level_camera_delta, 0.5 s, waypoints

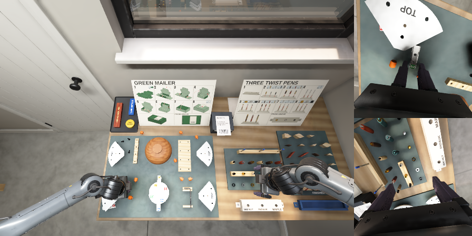R 359 783 4, 0 100 0, -17 0 -98, 94. L -255 908 -24, 0 100 0, -13 0 99, 27. Base. Head 0 69. Camera 1812, 0 93 36, 100 0 0

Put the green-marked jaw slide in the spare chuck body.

R500500500 L500518500500500501473
